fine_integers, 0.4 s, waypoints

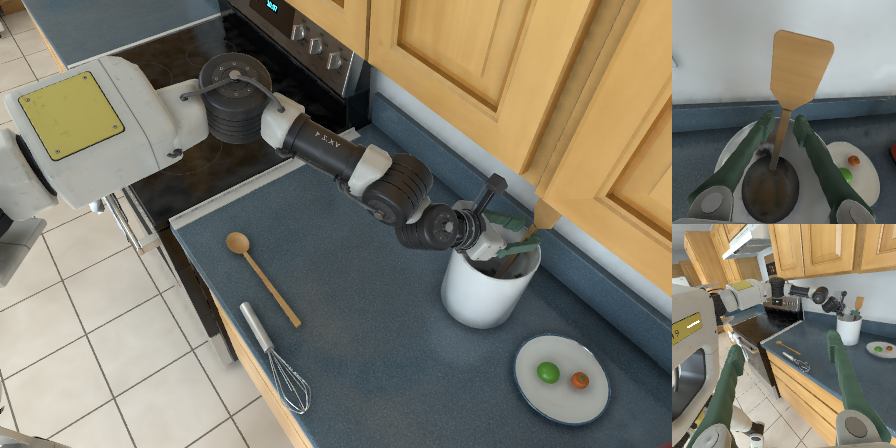R 447 -122 447, -10 99 -11, 99 10 -2, 124. L 846 558 200, 76 43 -48, 49 -87 0, 30. Camera 594 -23 913, -10 61 -79, 99 16 -1
44745,-12215,44665,-12196,-13295,-10704,12400,84593,55827,20018,-24194,-6322,-14336,2975

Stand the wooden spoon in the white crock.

44678,-12247,44682,-12191,-13298,-10708,12400,71028,54460,22506,-26795,-2396,-13401,2975
